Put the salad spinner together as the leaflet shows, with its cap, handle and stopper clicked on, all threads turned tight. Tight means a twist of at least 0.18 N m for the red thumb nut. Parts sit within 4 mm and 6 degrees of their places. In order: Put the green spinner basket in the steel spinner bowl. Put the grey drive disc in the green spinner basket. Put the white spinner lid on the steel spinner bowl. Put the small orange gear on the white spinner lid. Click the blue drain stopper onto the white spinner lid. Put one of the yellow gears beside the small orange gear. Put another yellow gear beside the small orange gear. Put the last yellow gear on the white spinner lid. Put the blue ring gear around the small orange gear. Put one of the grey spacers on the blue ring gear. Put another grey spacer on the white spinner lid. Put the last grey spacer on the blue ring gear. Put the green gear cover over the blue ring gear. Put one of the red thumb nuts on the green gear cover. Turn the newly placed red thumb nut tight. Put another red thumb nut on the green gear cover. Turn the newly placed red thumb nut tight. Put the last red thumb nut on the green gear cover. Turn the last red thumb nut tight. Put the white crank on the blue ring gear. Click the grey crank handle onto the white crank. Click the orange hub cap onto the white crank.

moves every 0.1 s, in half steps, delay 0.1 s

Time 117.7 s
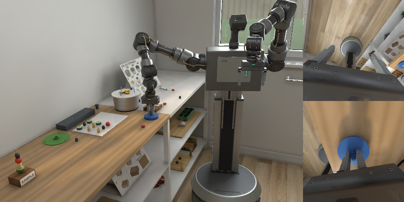C520 R492677674500600500405500530017e481562714 L629610604500600500402500518110e681517645

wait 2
R502482501
R502460501
R500428500e535432515
R497406503500498500500e548416525
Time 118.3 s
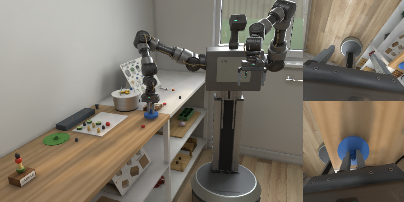C520 R492671674500600500405500530017e484556716 L629610604500600500402500518110e681517645

R484396521500492500500e555414548
R467400540500486500500e558424567
R449414561500484500500e558440576
R439426569501484498500e556454571
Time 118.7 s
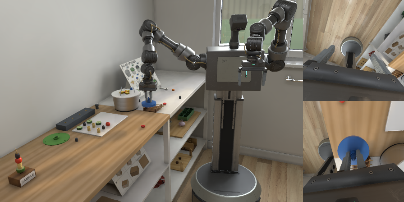C520 R487652680500600500403500522017e495541727 L629610604500600500402500518110e681517645

R434432576500484500500e552464566
R432434575500486500500e539482570
R430440579502486501500e528502571
R429448582502484501500e518512563
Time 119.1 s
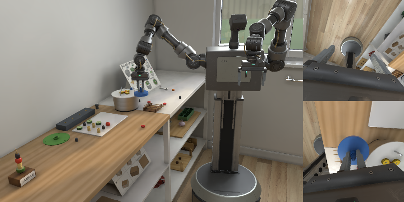C520 R473639695500600499401500513017e503537742 L629610604500600500402500518110e681517645

R424466587502484501500
R421480590502484501500
R421492590502484501500
R422498588502484501500
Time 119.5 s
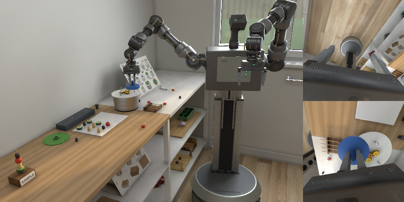C520 R458634712500600500400500502017e505538748 L629610604500600500402500518110e681517645

R433518578500484500500
R446540563499486502500
R466554537
R485550515
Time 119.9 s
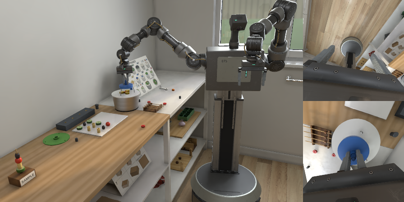C520 R447640724500600499400500493017e501543749 L629610604500600500402500518110e681517645

R497532501502500501500
R503512497
hold
R503500499
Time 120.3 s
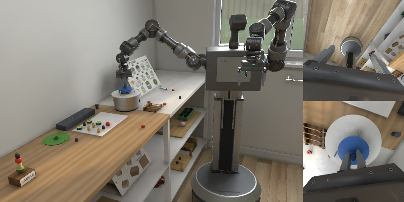C520 R447644724500600500400500493017e500545749 L629610604500600500402500518110e681517645

hold
hold
hold
R500500500
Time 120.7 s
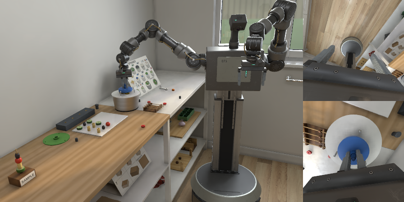C520 R447644724500600500400500493017e500545749 L629610604500600500402500518110e681517645

R500502500502500501500
R500506500
R500510500
R500512500
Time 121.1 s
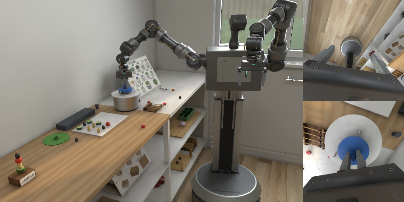C520 R447646724500600501400500493017e499546748 L629610604500600500402500518110e681517645

R502512501
R502512501
R502512501
R500512500
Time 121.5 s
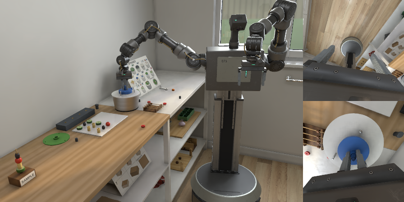C520 R447648725499600501400500493017e498547749 L629610604500600500402500518110e681517645

R500508500
R500504500
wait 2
R500502500500500500511
hold
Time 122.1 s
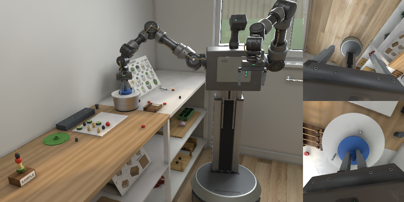C520 R447649725499600501400500493017e498548749 L629610604500600500402500518110e681517645

hold
hold
hold
hold
hold
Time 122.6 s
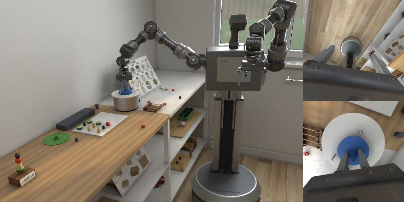C520 R447649725500600501400500493028e498548749 L629610604500600500402500518110e681517645

R500482500
R500460500500498500500
R499428497500494500500
R497410492500488500500
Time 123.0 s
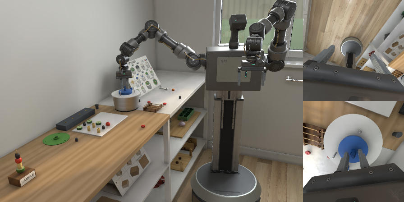C520 R447643725500600501400500492028e500544748 L629610604500600500402500518110e681517645

R483428464500478500500
R467464437498470499500
R460498432499472497500
R467510446499480497500
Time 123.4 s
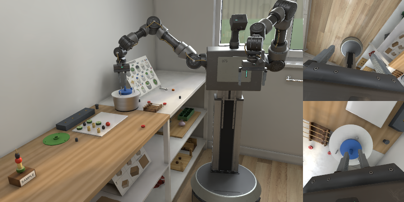C520 R442633715500600500403500475028e499540738 L629610604500600500402500518110e681517645

R482508472500488500500
hold
R504496502
hold
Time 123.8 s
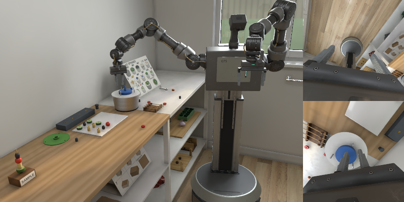C520 R440634712500600500405500470028e497541735 L629610604500600500402500518110e681517645

hold
B502500500
B506500499
B513500497
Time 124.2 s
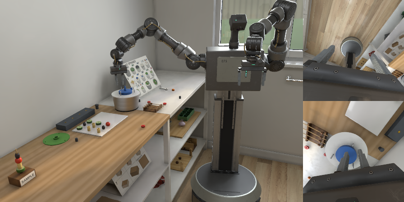C520 R439634711500600500405500470028e497541734 L629610603500600500402500518110e680517644

B521500494
B528500492
B535500491
B541500489
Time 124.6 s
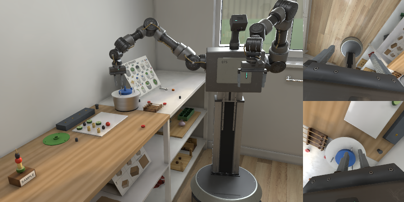C520 R437634704500600500404500472028e495541726 L625610592500600500402500520110e677517632

B547499487
B553499486
B558499487
B562499487
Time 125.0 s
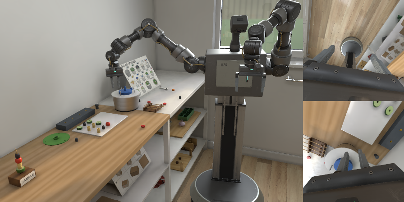C520 R433634690500600500403500476028e492541710 L616610572500600500403500523110e669517610

B566499484
B570499483
B572499483
B573499482
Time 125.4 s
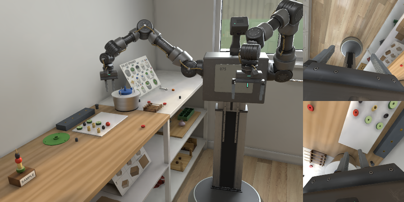C520 R426634671500600500402500480028e485541688 L603610544500600500404500528110e658517580

B575499481
B575499481
B574499482
B573499482
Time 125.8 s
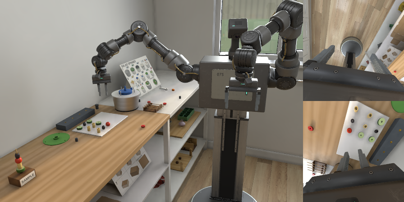C520 R417634652500600500401500486028e478541666 L587611515500600500406500533110e645517548

B572498482
B568499483
B565499485
B562499486
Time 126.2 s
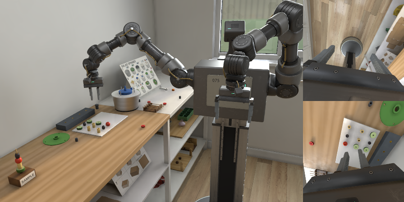C520 R408634634500600500400500491028e469541645 L571610489500600500407500538110e630517519

B557499485
B552499488
B546499489
B541499491
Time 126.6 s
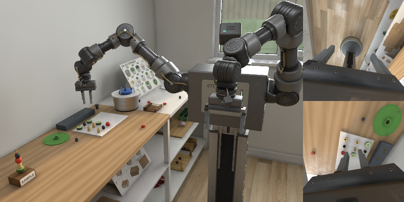C520 R401634621500600500400500495028e463541630 L557611470500600500409500542110e618517497

B534499493
B527500495
B520500496
B513500497
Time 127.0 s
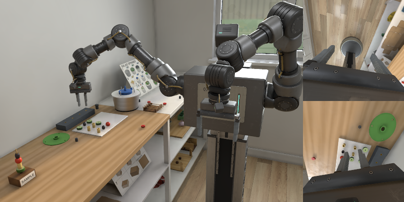C520 R396634613500600500400500496028e458541621 L550611459500600500410500543110e611517486

B506500497
hold
hold
hold
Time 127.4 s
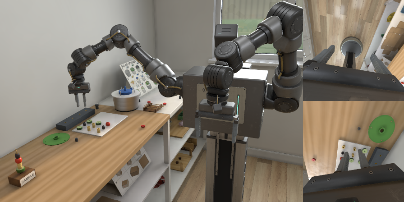C520 R396634613500600500400500497028e458541620 L549610459500600500410500544110e610517484

hold
hold
hold
hold
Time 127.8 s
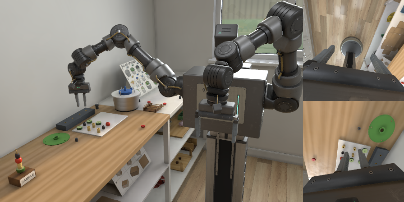C520 R396634613500600500400500497028e458541620 L549610459500600500410500544110e610517484

hold
R496514494500496500500
R489534486500494500500
R480562476500488500500
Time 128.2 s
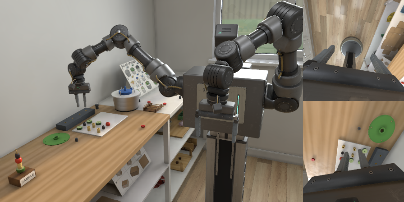C520 R395637612500600500400500495028e456542620 L550610459500600500410500544110e610517484

R473580468500484500500
R469596462500482500500
R467602461500480500500
R469600462500480500500
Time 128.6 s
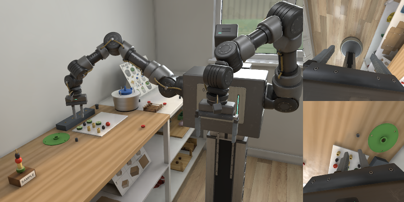C520 R390654606500600500401500483028e446553616 L549610459500600500410500544110e610517484

R473592466499482502500
R482574477499488502500
R491554490499492502500
R497528497
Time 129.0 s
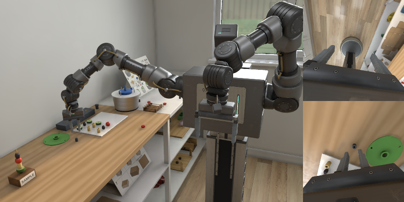C520 R386670601500600500403500474028e439564613 L549610459500600500410500544110e610517484

hold
hold
hold
hold
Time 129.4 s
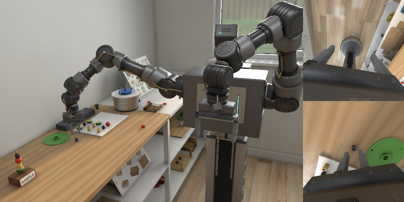C520 R386671601500600500403500474028e438565613 L549610459500600500410500544110e610517484

hold
R500498500
hold
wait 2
R501510498
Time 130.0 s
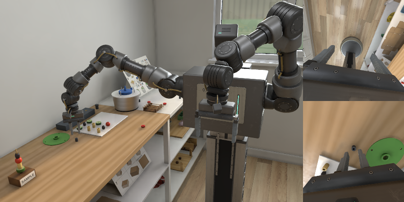C520 R386671601500600500403500474028e439565613 L549610459500600500410500544110e610517484

R499522497
R499536497
R498542499
R500540500
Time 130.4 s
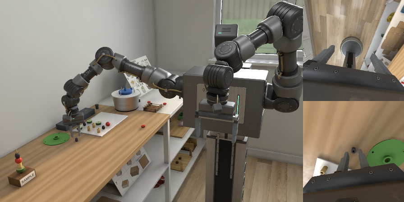C520 R385677600500600500403500474028e437569613 L549610459500600500410500544110e610517484

R500530500
R500516500
hold
hold
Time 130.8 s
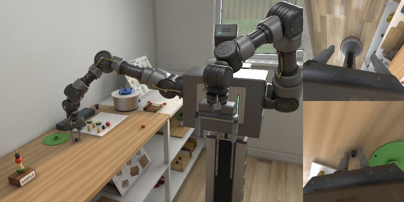C520 R385681600500600500403500474028e436572613 L549610459500600500410500544110e610517484

R502500501500500500472
hold
hold
hold
hold
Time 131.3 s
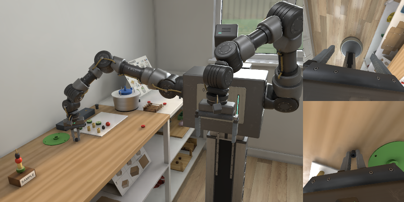C520 R385681600500600500403500474014e436572613 L549610459500600500410500544110e610517484

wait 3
R500482500
R501460498
R501428498
R502408495e521442496
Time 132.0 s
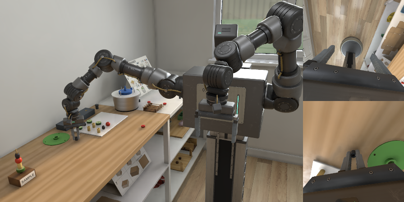C520 R385676600500600500403500474014e437567613 L549610459500600500410500544110e610517484

R497392481500498500500e523436488
R496392465
R494394454501498498500
R493398447501498498500
